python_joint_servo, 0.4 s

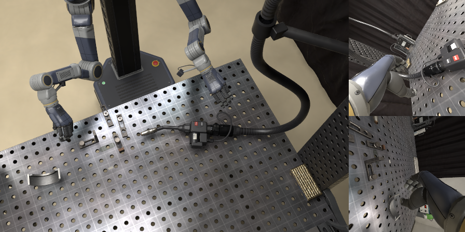R joints 22 42 30 94 17 -98 -90, 513 -483 1031, 33 -42 -84, 81 58 3, 32, tips 15 23 125, 21 70 125, 4 71 125, -12 71 122, -28 73 110. L joints 23 38 -44 96 -11 -73 14, 628 196 1024, 39 36 -85, -92 13 -36, 76, tips 15 -1 125, 21 -92 126, 4 -92 125, -12 -93 122, -28 -94 108. Torso joints 621. Camera 1276 -364 2668, -36 19 -91, 41 91 3
right.servo_j([0.380, 0.742, 0.531, 1.635, 0.299, -1.713, -1.565])
right.gripper.move(0.032)
right.move_thumb(0.015, 0.023, 0.125)
right.move_index(0.021, 0.070, 0.125)
right.move_middle(0.004, 0.071, 0.125)
right.move_ring(-0.012, 0.071, 0.122)
right.move_little(-0.028, 0.073, 0.110)
left.servo_j([0.393, 0.659, -0.769, 1.672, -0.197, -1.266, 0.247])
left.gripper.move(0.076)
left.move_thumb(0.015, -0.001, 0.125)
left.move_index(0.021, -0.092, 0.126)
left.move_middle(0.004, -0.092, 0.125)
left.move_ring(-0.012, -0.093, 0.122)
left.move_little(-0.028, -0.094, 0.108)
torso.move(0.621)

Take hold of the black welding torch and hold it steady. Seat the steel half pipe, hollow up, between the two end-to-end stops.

right.servo_j([0.452, 0.805, 0.415, 1.472, 0.290, -1.729, -1.815])
right.move_index(0.021, 0.070, 0.126)
right.move_ring(-0.012, 0.072, 0.122)
left.servo_j([0.275, 0.756, -0.808, 1.506, -0.248, -1.267, 0.246])
left.move_thumb(0.015, -0.002, 0.124)
left.move_index(0.021, -0.093, 0.126)
left.move_ring(-0.013, -0.093, 0.122)
left.move_little(-0.027, -0.094, 0.107)
